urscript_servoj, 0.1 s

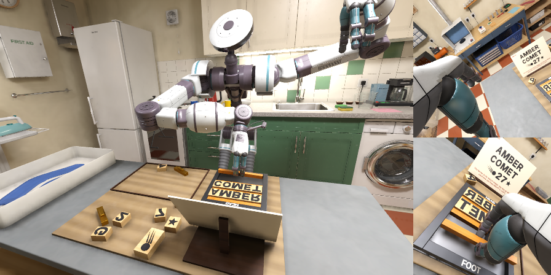R joints 99 18 -96 124 33 -102 102, 544 120 879, 4 -3 -100, 100 -1 4, 10, tips 21 42 153, 30 71 154, 6 73 154. L joints 42 105 18 117 101 -80 32, 535 450 1347, 0 0 -100, -100 0 0, 119, tips 21 14 152, 30 -130 154, 6 -130 154. Torso joints 449. Base. Camera 1287 231 1288, -90 -31 -32, -31 95 -5
servoj([1.7235, 0.3130, -1.6688, 2.1572, 0.5695, -1.7882, 1.7853]) # right
rq_move(234) # right
set_thumb([0.021, 0.042, 0.153]) # right
set_index([0.030, 0.071, 0.154]) # right
set_middle([0.006, 0.073, 0.154]) # right
servoj([0.7243, 1.8328, 0.3207, 2.0507, 1.7565, -1.4010, 0.5535]) # left
rq_move(0) # left
set_thumb([0.021, 0.014, 0.152]) # left
set_index([0.030, -0.130, 0.154]) # left
set_middle([0.006, -0.130, 0.154]) # left
set_torso([0.449])
set_base([0.000, 0.000, 0.0000])

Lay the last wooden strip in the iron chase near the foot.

servoj([1.7263, 0.3071, -1.6840, 2.1468, 0.5732, -1.7847, 1.7944]) # right
rq_move(255) # right
set_thumb([0.024, 0.057, 0.148]) # right
set_index([0.029, 0.061, 0.150]) # right
set_middle([0.006, 0.068, 0.152]) # right
servoj([0.7257, 1.8349, 0.3230, 2.0504, 1.7592, -1.4017, 0.5540]) # left
set_torso([0.448])
